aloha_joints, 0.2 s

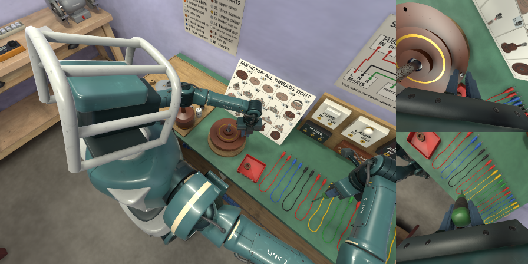R joints 118 83 -111 92 -86 97 -54, 401 -508 272, 0 0 -100, 89 -46 0, 29. L joints 74 -15 -89 45 -105 83 100, 497 -118 91, 0 0 -100, 64 -77 0, 17. Torso joints 448. Base. Camera -10 -288 928, 36 37 -85, 67 -74 -3
[1.292, -0.256, -1.552, 0.784, -1.825, 1.441, 1.750, 0.15, 2.054, 1.444, -1.932, 1.606, -1.506, 1.690, -0.943, 0.26, 0.448, 0.000, 0.000, 0.000]

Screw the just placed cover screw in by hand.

[1.282, -0.255, -1.533, 0.791, -1.849, 1.450, 2.241, 0.15, 2.055, 1.444, -1.931, 1.606, -1.506, 1.691, -0.943, 0.00, 0.448, 0.000, 0.000, 0.000]
